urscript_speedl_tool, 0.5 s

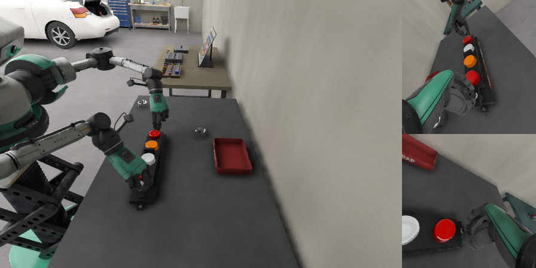R -170 509 430, 0 100 0, 90 0 -44, 19, tips 16 30 124, 24 63 125, 6 64 125, -10 41 65, -21 39 59. L -177 511 774, -1 100 1, -31 -1 95, 16, tips 14 -32 123, 24 -63 125, 6 -63 124, -10 -40 63, -21 -39 57. Base. Camera 596, 3 58 81, 100 -5 0

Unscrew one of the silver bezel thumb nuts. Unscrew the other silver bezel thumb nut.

speedl(in_tool([0.001, -0.002, -0.001, 0.01, -0.01, -1.68]), a=5) # right
rq_move(251) # right
set_thumb([0.002, 0.030, -0.013]) # right
set_index([-0.003, -0.019, -0.007]) # right
set_middle([0.000, -0.013, -0.007]) # right
set_ring([0.000, 0.000, -0.005]) # right
set_little([0.000, 0.000, -0.006]) # right
speedl(in_tool([0.002, -0.001, -0.002, 0.00, 0.00, -1.67]), a=5) # left
rq_move(252) # left
set_thumb([-0.001, 0.000, 0.001]) # left
set_index([0.000, 0.000, 0.000]) # left
set_middle([-0.001, 0.003, -0.001]) # left
set_ring([0.000, 0.000, -0.008]) # left
set_little([-0.001, -0.002, -0.006]) # left
set_base([0.000, 0.000, 0.000])
